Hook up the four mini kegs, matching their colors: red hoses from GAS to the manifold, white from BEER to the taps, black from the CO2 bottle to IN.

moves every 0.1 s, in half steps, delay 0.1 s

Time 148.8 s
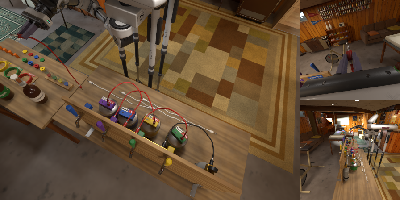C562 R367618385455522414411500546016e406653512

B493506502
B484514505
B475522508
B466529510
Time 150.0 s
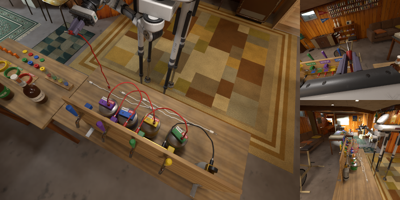C562 R421618395462522410408500539016e450653524

B474522508
B483515506
hold
B499503501
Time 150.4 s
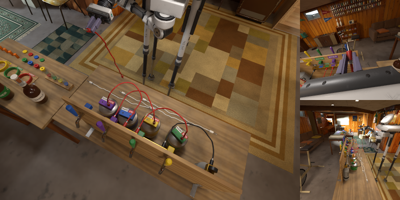C562 R438618399464522409407500537016e463653529

B501504502
B501509504
B502513507
B503517509
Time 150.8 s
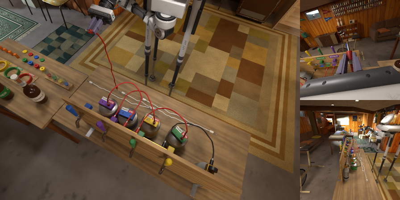C562 R439618397465522409407500536016e464654527

B503521511
B503525512
B503528514
B504531516
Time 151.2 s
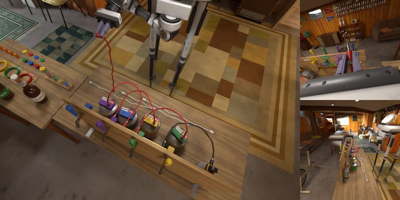C562 R452618389468522408406500533016e474653519

B505534518
B505536519
B505539520
B506541521
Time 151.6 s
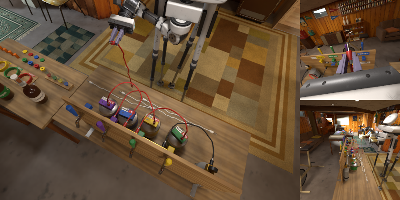C562 R471618377472522407404500529016e487653508

B506544523
B506545524
B506547524
B507547524
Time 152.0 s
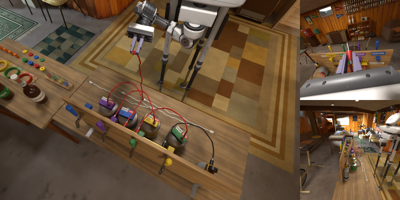C562 R496618364478522405403500522016e504653495

B507548525
B507549526
B506549525
B506549525
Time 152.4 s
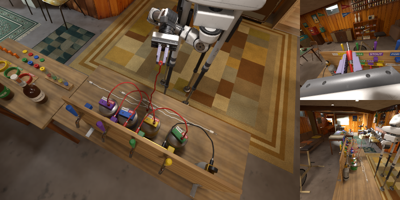C562 R525618351485522404401500515016e523653482

B506548525
B507547525
B507546524
B506544523
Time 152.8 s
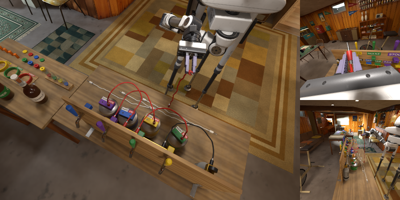C562 R554618340492522403400500509016e543653471

B506542522
B505540521
B505538519
B505535518
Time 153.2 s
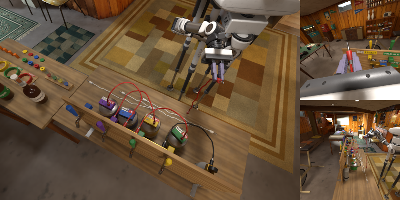C562 R577618333497522403400500503016e556653464

B505532517
B504529515
B504526513
B503523511
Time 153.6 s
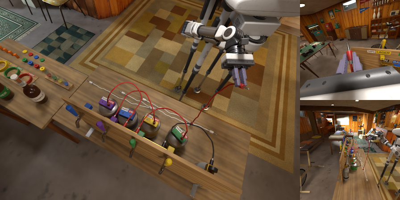C562 R597618328501522403400500498016e571653458

B503519510
B502515508
B502510506
B501506503
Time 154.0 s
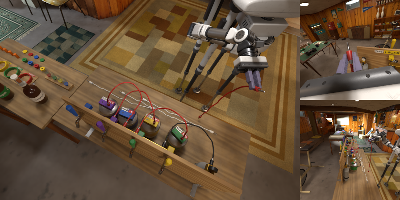C562 R611618325504522403400500495016e581653454

hold
hold
hold
hold
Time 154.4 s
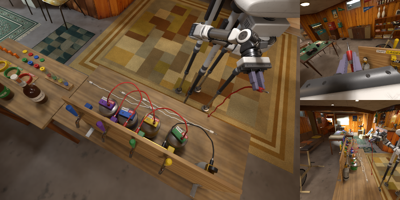C562 R612618325505522403400500495016e581653454

hold
R482514499504502498500
R460530498510504496500
R428552495518508495500
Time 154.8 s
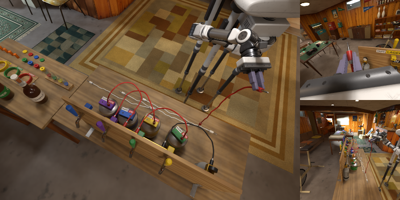C562 R610620325504524403400501496016e582655454

R406568494524510493500
R390578494528512491500
R384578493530514493500
R384576493530516493500
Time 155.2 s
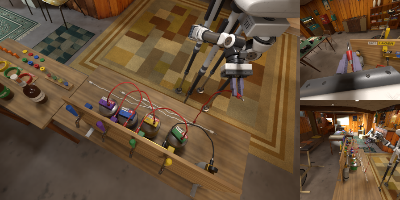C562 R591633323499539408400506503016e581657454

R384574493528516493500
R382574495528518493500
R382574497528518495500
R384574497526518497500
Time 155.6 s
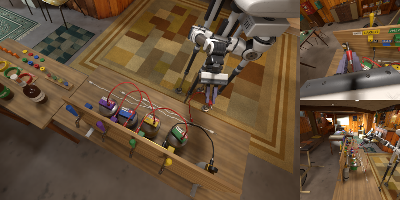C562 R568648322492557418402509516016e580655450

R386578499526520497500
R388582501526522497500
R392584502526522499500
R394584504524520499500
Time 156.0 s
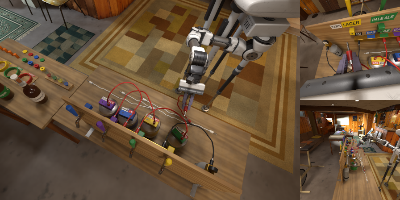C562 R545663322484571431405507530016e579654443

R396586502524520501500
R406592498520520501500
R422596491516516503500
R445598482510510502500
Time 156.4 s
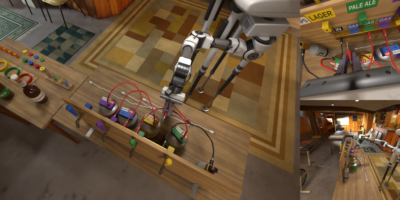C562 R525681322476580445410502543016e577656432

R463596474506506502500
R479590471
R487578473
R493558482500500500500
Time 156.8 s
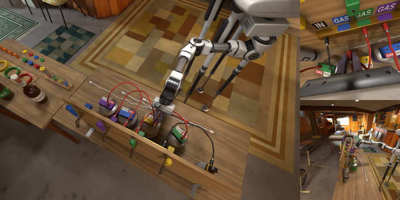C562 R518700317473582449411500546016e577663425

R494536488
R498516494
hold
hold
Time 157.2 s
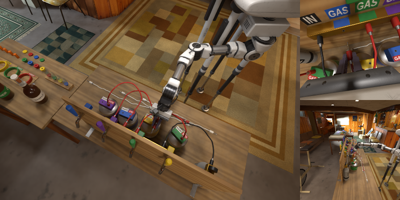C562 R516706315473582449411500546016e577666423

hold
hold
R491498476
R486498453
R488498453
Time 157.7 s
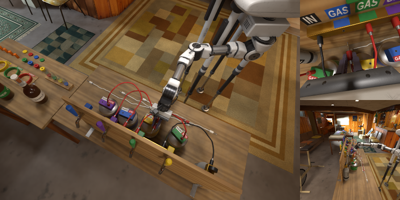C562 R516706314473582449411500546016e577666422

R491500474
R491498484
R491500482
R487502475
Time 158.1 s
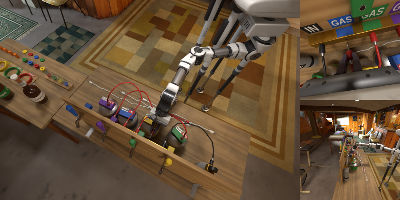C562 R514706307473582449411500546016e578665413

R485502475
R487500473
R487500475
R483500469496500504500
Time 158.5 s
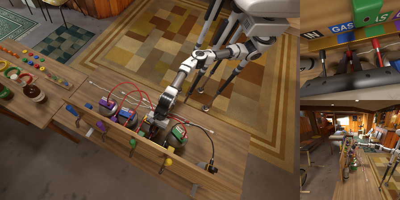C562 R511706303474582449411500546016e580665406

R483502469494500504500
R483504467492502506500
R485504471
R489504480494500504500
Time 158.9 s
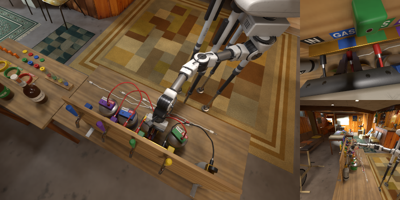C562 R509706299473581448411500546016e581665399

hold
hold
R496504494498502502500
R502502504502502500500
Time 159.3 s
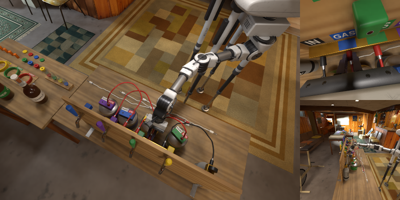C562 R509706298473581448411500546016e581665399

R502502506
R502502506502500500512
hold
hold
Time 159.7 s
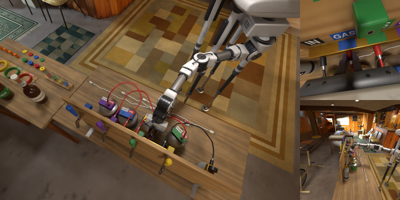C562 R509706298473581448411500546016e581664400

R502502504502500498500
hold
hold
R502502506
hold
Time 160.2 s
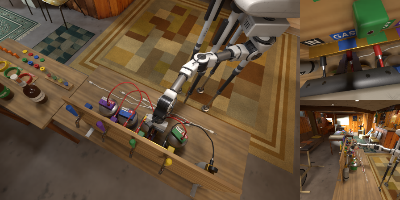C562 R509706298473581448411500546022e581664400

R500496502
R502480506
R507460514498500500500
R517438531498498500500
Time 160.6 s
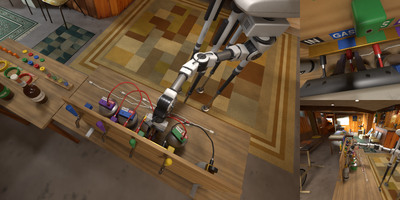C562 R510705299473582449411500546028e581664401

R526428551498496500500
R539422572496494502500
R551424586492492502500
R565420583490488502500
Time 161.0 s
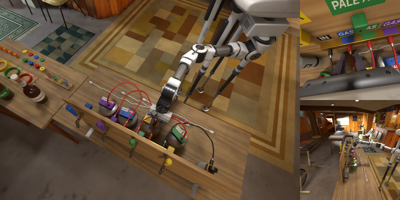C562 R515691308474580447410500544028e578659416

R575412567490486504500
R584404541490486504500
R591402522492488504500
R604412510496488502500
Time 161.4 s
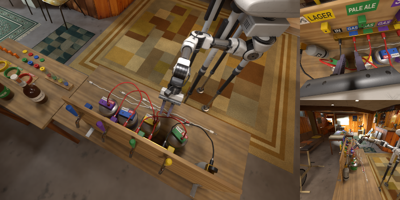C562 R531672323477575439407500536028e579652441

R616428505500486502500
R626456501506484502500
R632480499512482502500
R638506500516480501500
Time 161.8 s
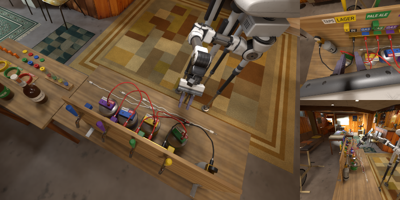C562 R555660324480576438404497527028e581645445

R638518500520480501500
R638526500520480501500
R638526500520480501500
R638528502520480499500
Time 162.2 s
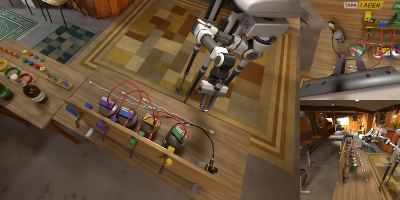C562 R582664324487583446401493514028e581639442

R636526501520480499500
R636526501520480499500
R636526501520478497500
R638526502520478497500
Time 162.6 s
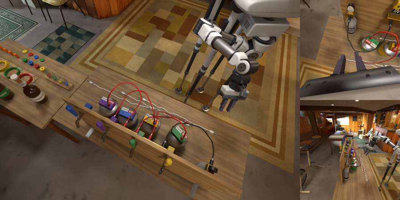C562 R606669325493589455400492501028e582634435

R636526501518478497500
R636526501518478497500
R630526501516480495500
R614522501514482495500e508514408
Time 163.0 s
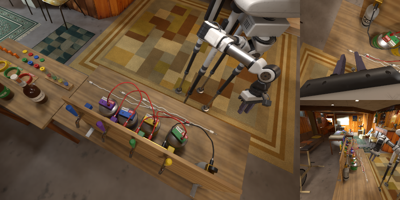C562 R636675326501595469402496483028e584628416

R592518502512486494500e505530416
R564512501508490496500e507522438
R540506502504494498500
R520502501502496500500
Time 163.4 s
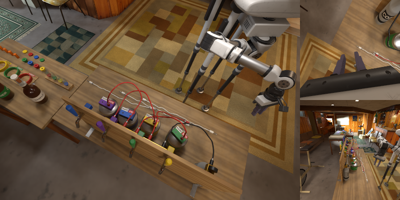C562 R652678326506597476403500475028e585631404

hold
hold
hold
hold
